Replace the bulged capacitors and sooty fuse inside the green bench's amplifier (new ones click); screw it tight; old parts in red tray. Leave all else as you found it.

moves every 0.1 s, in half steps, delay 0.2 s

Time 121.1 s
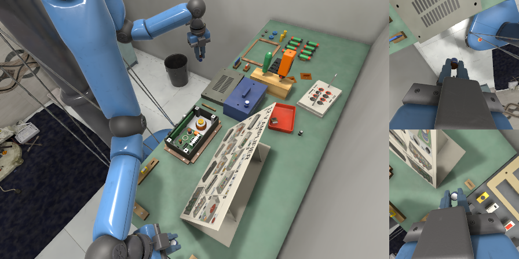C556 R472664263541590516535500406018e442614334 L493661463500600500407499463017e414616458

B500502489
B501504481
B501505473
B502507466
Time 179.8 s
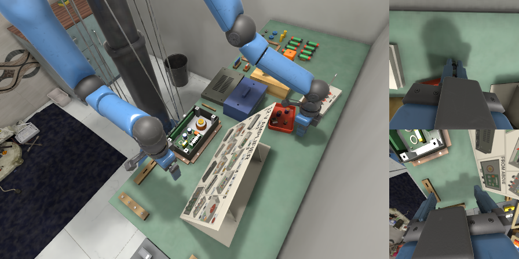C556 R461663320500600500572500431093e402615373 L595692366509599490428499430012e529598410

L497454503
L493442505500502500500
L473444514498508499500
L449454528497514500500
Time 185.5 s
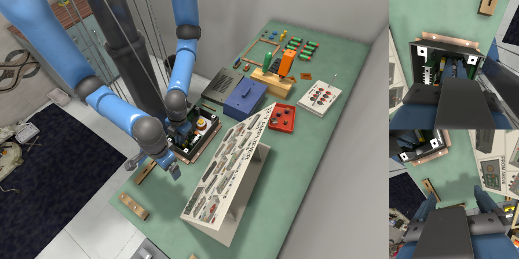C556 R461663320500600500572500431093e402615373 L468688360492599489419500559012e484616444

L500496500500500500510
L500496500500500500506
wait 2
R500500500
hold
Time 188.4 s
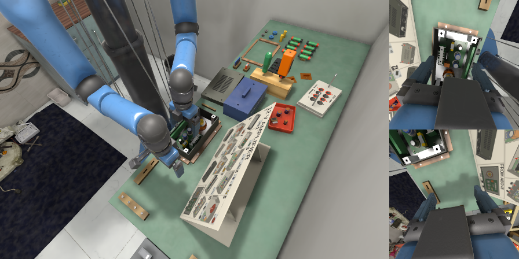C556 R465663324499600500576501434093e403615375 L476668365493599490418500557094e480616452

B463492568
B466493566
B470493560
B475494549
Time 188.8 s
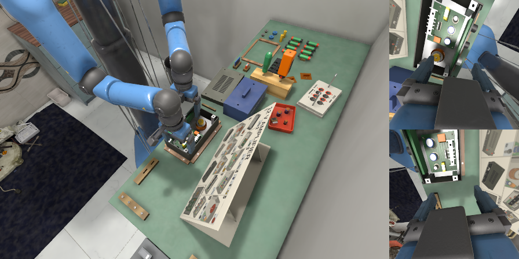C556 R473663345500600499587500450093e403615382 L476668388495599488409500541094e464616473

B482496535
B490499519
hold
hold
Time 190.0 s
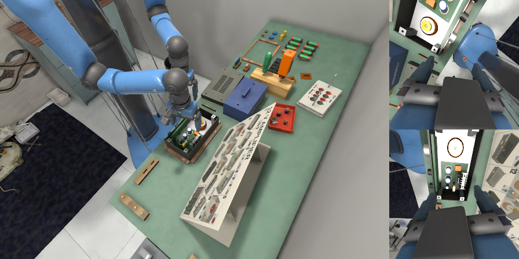C556 R477663364500600500594500465093e402615388 L474668406497599487403500525094e448616488

R532508592501508502500 L555492575501504497500
R530508597500508500500 L559494580501504497500
R533510598502510499500 L564498579501506497500
R537512596502510499500 L567502576503506496500
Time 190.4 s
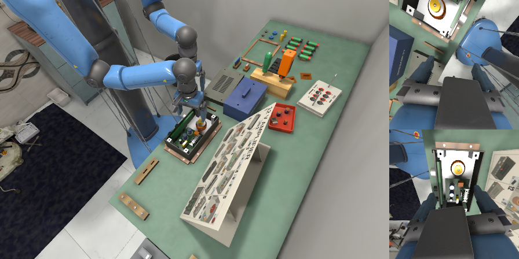C556 R483665379499600500592501460093e405614391 L483666418498599487404501527094e442615494

R539520592502510499500 L571508571503506496500
R545528587501510497500 L574512572505508497500
R549538576501510497500 L575514571505510497500
R548542561502508499500 L576518568505510497500
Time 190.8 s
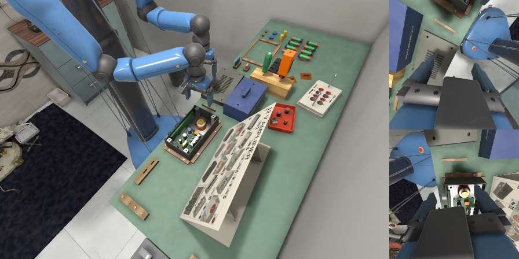C556 R491668400499600500588501453093e412613395 L497666435499599487405503532094e436614492

R536536540502506499500 L575520567505510497500
R523524522 L575522567507512496500
R512512510500502500500 L577524566510512497500
L576524564510514497500
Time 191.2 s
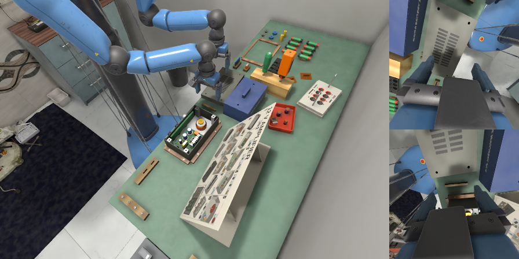C556 R501676414500600500585500448093e422609400 L514670450499600490408503539094e440616484

L573524561508514498500
L565522556508514498500
L549516542508510498500
L530508527506506499500
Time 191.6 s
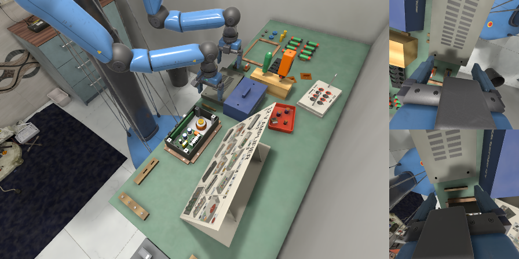C556 R502678415500600500585500447093e425608401 L530676464500600496412502548094e451616480

L514502513502504499500
L504500503
L500500500
hold
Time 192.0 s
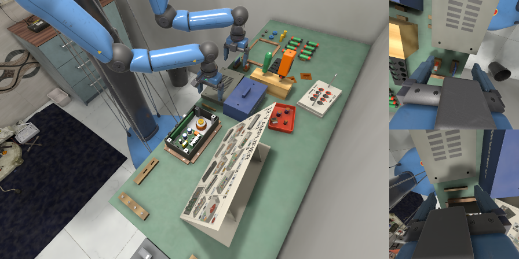C556 R502678415500600500585500447093e424608401 L537678471500600499415500553094e458616479

hold
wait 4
L501498497
hold
hold
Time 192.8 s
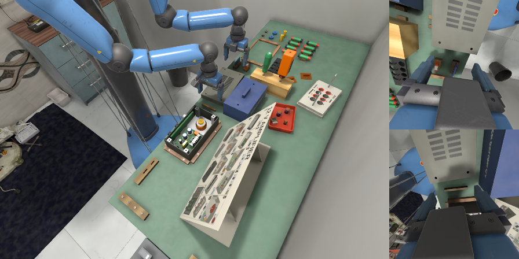C556 R502678415500600500585500447093e424608401 L537678471500600499415500553094e458616479

hold
R500516500 L500516500
R498532501501502497500 L500532500502500499500
R498546501 L500546500
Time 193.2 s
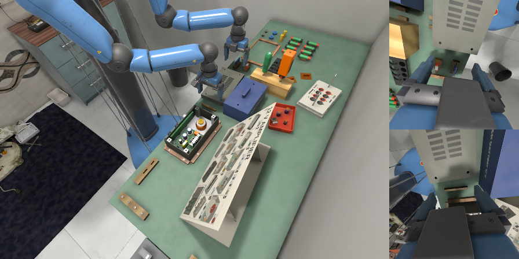C556 R502678415500600500585500447093e424608401 L537678470500600499415500553094e458616479

R497554499500502500500 L500554500502502499500
R499550498 L500552500
R501540502 L499540498500500500500
R505522509 L496522493
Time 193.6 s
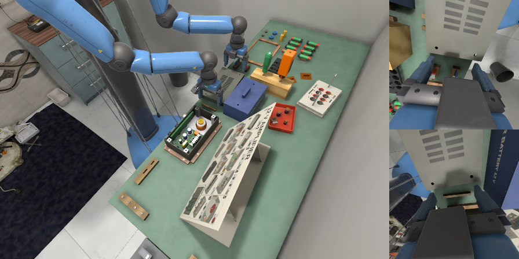C556 R502689415500600500584500446093e426607401 L537689470500600501416500554094e459616479

R507508514 L492508489
R510500515 L488500486
R511498517 L487500484
R512498519 L486502482
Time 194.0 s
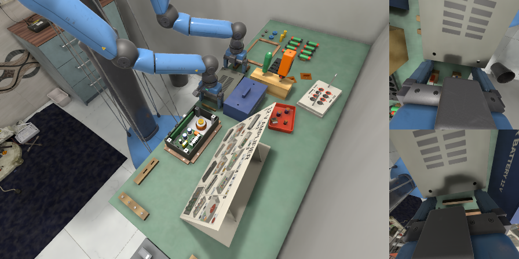C556 R502693416500600499584500446093e430605402 L537693469501600501416500554094e460616479

hold
hold
hold
R513486520 L485490483
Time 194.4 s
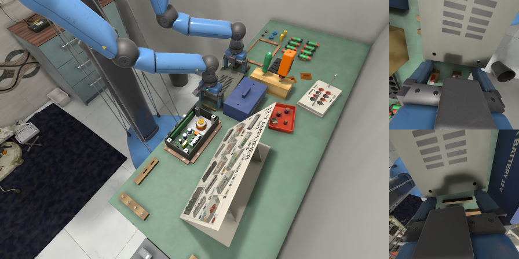C556 R502693416499600498584500446093e430604402 L537693469502600503416500554094e459616479

R513470520 L485474483
R515446519 L486454482
R513430516 L483442480
R501426506504500495500 L474438468495500503500
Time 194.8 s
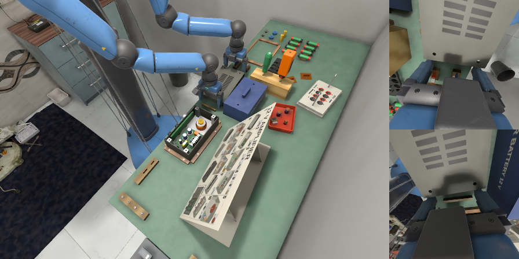C556 R502691416499600498584500445093e429605402 L537689469502600503416500554094e458616479

R489430492 L463444454
R477440474504502495500 L452454435496502505500
R471452461 L447462419
R468462451505502497500 L445472411496502505500
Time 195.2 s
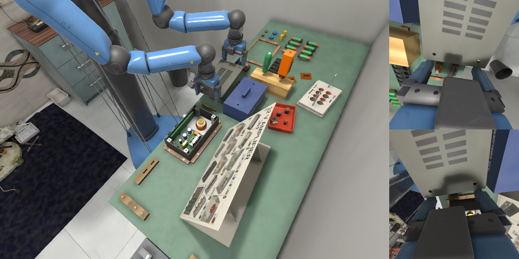C556 R498677412499600498583500445093e422609400 L534676465502600503417500555094e455616479

R470466448 L446476409
R474472446504502495500 L447480408493502504500
R476474445 L448484405
R477478442 L448488405
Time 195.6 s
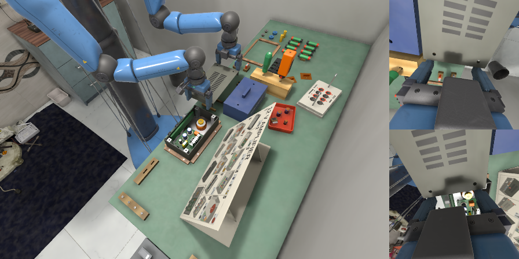C556 R488671397499600498582500443093e410613395 L525670449502600504418500557094e451616480

R476480440 L449488402
R476482440505502497500 L450488400493502504500
R478484440 L450488400
R478486440 L450488400
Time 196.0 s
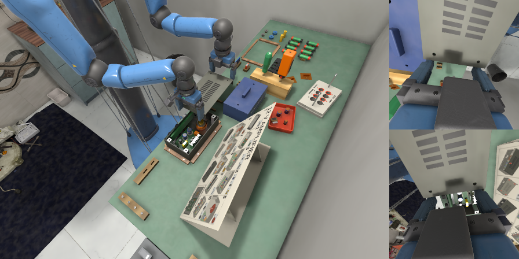C556 R480668380499600498582500442093e402615392 L517668432502600503418499558094e452616479

R477486438 L450490400
R477488438504502495500 L450490400493502504500
R476490440 L450490400
R477488442503502496500 L450488404
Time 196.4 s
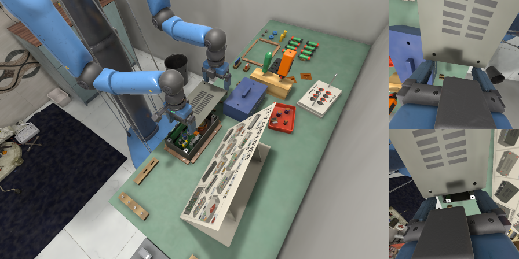C556 R472666363499600499581500442093e397616390 L509666415501600504418499558094e456616474

R478490448 L451488410
R488494468 L461492430
R499498489 L471498449
R507504505 L481502467
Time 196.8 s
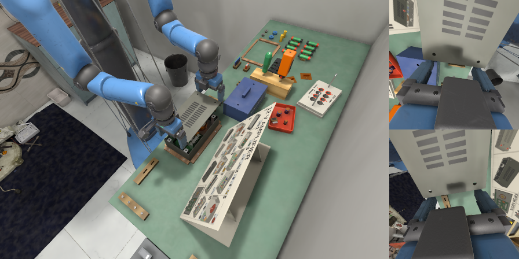C556 R464665348499600499581500442093e395616388 L501665400502600504419499558094e459615466

R512508514 L485506476
R514508518 L487506480
R514508518 L487504480
L486500478
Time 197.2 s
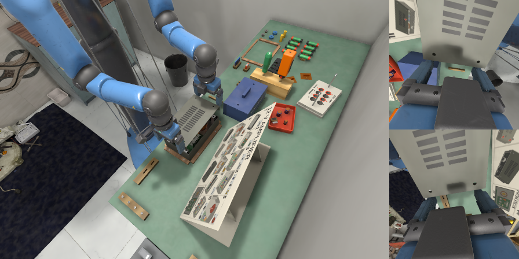C556 R463667345499600498581500442093e395616388 L500667397501600503419499558094e460615464

hold
hold
L485494481
hold
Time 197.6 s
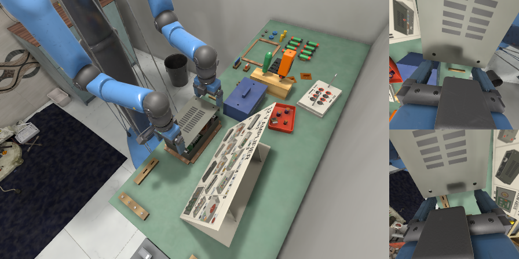C556 R463668345499600498581500441093e395616388 L500668397501600503419499558094e460615464

hold
R514498518
hold
R514496518505502497500
L487494480
hold
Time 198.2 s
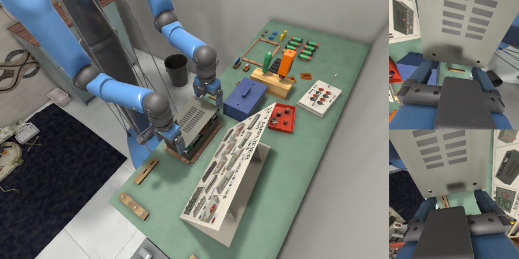C556 R463668345499600498581500442093e395616388 L500668397501600503419499558094e460615464

R514498518 L487496480
R512506519 L487506480492502502500
R513516520504502498500 L487516480490502503500
R513524520502502499500 L488526481491502505500
R513526520502502499500 L488530481491502505500
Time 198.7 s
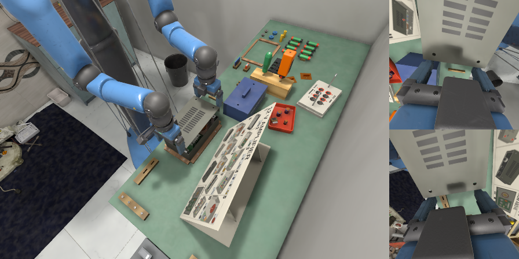C556 R463669345499600498581500442093e395616388 L500669397501600503419499558094e460615464

R515524519 L488524481
R514518518 L487514480
R513508516 L485504476
R510502515 L484498474
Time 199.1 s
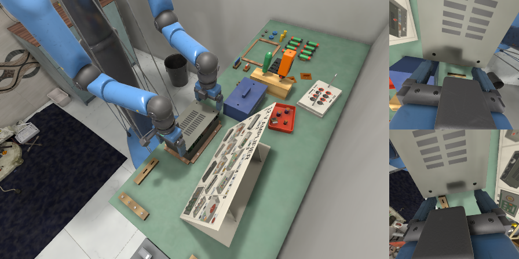C556 R463675346497600496581500441093e395616388 L500676397500600502419499559094e459615465

R510506515506502495500 L487496475494502501500
R513512516508502494500 L488496477497502499500
R514514518 L487500480
R514510518 L487504480
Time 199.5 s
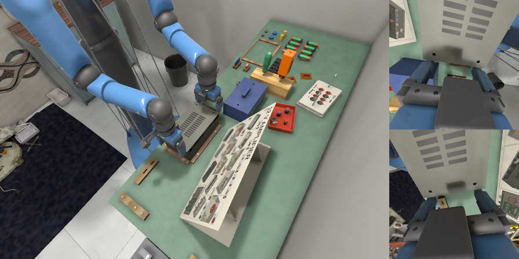C556 R462677345498600497581500441093e395616388 L500678397500600502419499559094e459615465

R514504518
hold
hold
R514502518 L487498480
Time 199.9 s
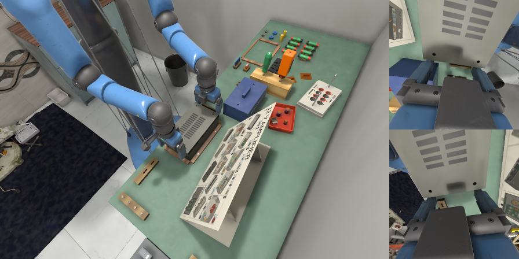C556 R462680345499600498581500441093e395616388 L500680397501600503419499559094e460615464

R514508518 L487504480
R514508518 L489506479
R515508517 L489506479
hold
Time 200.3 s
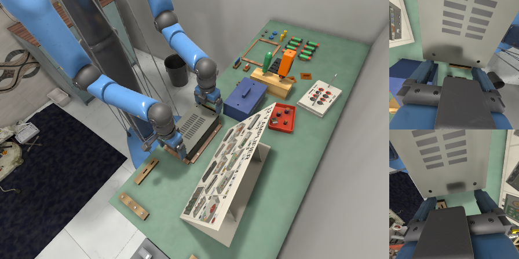C556 R462681346499600498581500441093e395616388 L500681397501600503419499559094e460615464

hold
hold
R514500518 L486498478
R514504518 L486502478
L488500477
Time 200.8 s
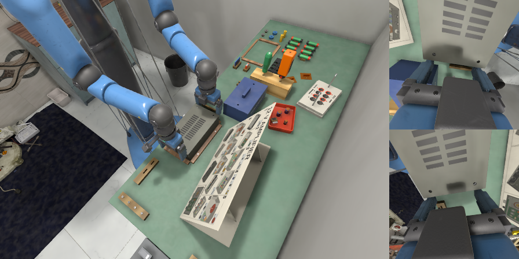C556 R462682346499600498581500441093e395616388 L500682397501600503419499559094e460615464

R515498517
hold
hold
R511498512 L492498484496500500500
R507500510503500496500 L494498489498500501500
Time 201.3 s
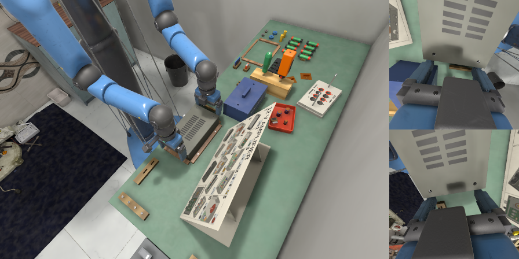C556 R462683346499600498581500441093e395616388 L500683397501600503419499559094e460614464

R503500505502500499500 L497500495498500501500
R500500500500500500500 L500500500498500501500
R496498497502500499500 L502498504496500502500
R495496496504502495500 L503496505494500501500
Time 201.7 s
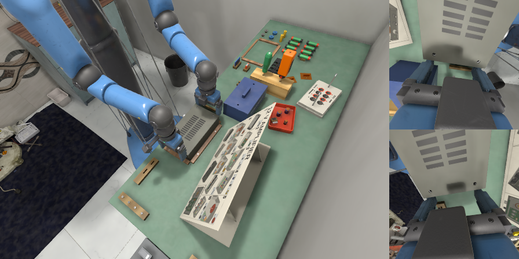C556 R462683346499600498581500441093e395616388 L500683397501600504419499559094e460614464

R495496496 L503498505
R497498499502500499500
L500498500
hold
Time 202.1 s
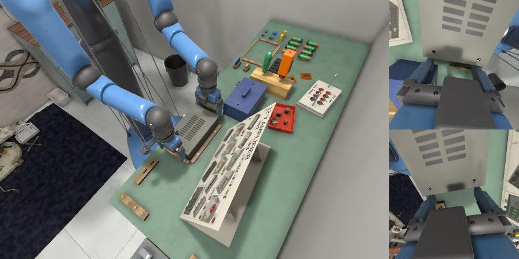C556 R461683345501600500580499440093e394616388 L500683398501600501419500559094e459615466

R500496500 L500498500
R500486500 L500486500
R500472500 L500468500
R498450501 L501448502
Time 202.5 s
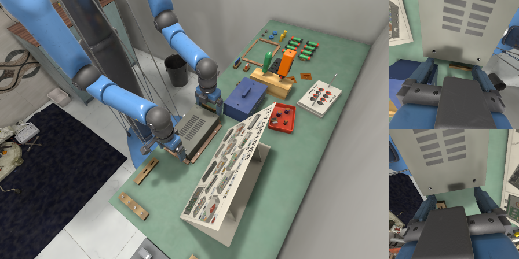C556 R461682345501600500580500441093e394616388 L500682398501600501419500559094e459615466

R498436496500500500486 L501434502500498500497
R490450480 L509442504497490499500
R481474460500500500462 L520460508496480497492
R471500436 L529476512498472496500
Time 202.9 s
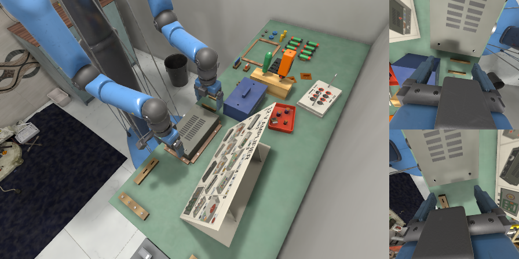C556 R461671344501600500581499441093e394616388 L501671398501600500418501558094e459615466

R465518419500500500460 L533484512498468496496
R461526412500500500460 L538488512497466495500
R458526411498500501460 L536490513496464493496
R458526411498500501472 L534488514495464494500
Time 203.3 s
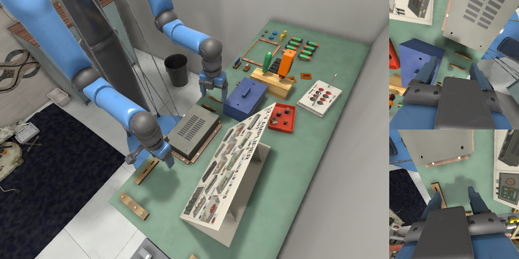C556 R454672329501600501580499441059e396616385 L507665401504600498408504539082e460615467

R457526414498500501481 L535488516495464496497
R459526413 L535488516497464495500
R461526412 L536488513496466493500
R461524417 L536488513496466493500
